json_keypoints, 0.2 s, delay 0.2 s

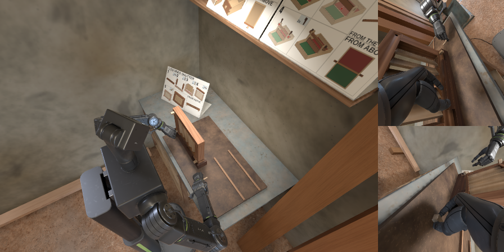R 367 39 30, 40 1 -91, -1 100 0, 3, tips 12 28 104, 13 50 105, 6 37 55, -8 34 50, -18 34 45. L 332 372 140, 29 18 -94, -46 89 3, 13, tips 12 -21 105, 13 -58 106, 6 -36 62, -8 -34 56, -18 -32 50. Base. Camera 112 -436 1278, 25 57 -78, 88 -46 -5
{"right": {"points": [319.0, 37.5, 140.2, 367.6, 27.2, 30.4, 367.2, 49.8, 30.4], "thumb": [12.4, 28.4, 104.5], "index": [13.1, 50.4, 105.2], "middle": [5.8, 37.0, 54.9], "ring": [-7.8, 33.6, 49.6], "little": [-17.5, 33.5, 44.7]}, "left": {"points": [297.2, 350.7, 252.5, 324.0, 387.2, 140.1, 339.2, 357.5, 139.1], "thumb": [12.3, -20.9, 104.6], "index": [12.6, -58.0, 105.6], "middle": [5.6, -36.0, 62.0], "ring": [-8.2, -34.0, 55.6], "little": [-18.2, -32.5, 50.0]}, "base": [0.0, 0.0, 0.000]}

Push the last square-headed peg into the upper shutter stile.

{"right": {"points": [318.5, 38.8, 159.8, 367.0, 29.8, 50.0, 366.8, 49.8, 50.0], "thumb": [13.4, 34.4, 102.4], "index": [14.1, 45.6, 104.2], "middle": [5.8, 37.7, 54.9], "ring": [-8.8, 34.7, 48.6], "little": [-17.5, 34.5, 43.7]}, "left": {"points": [297.2, 350.4, 252.6, 323.9, 387.2, 140.2, 339.3, 357.1, 139.1], "thumb": [12.5, -20.8, 104.7], "index": [12.0, -57.8, 105.5], "middle": [5.6, -36.2, 61.8], "ring": [-8.2, -33.9, 55.0], "little": [-17.9, -32.5, 49.4]}, "base": [0.0, -0.1, 0.000]}
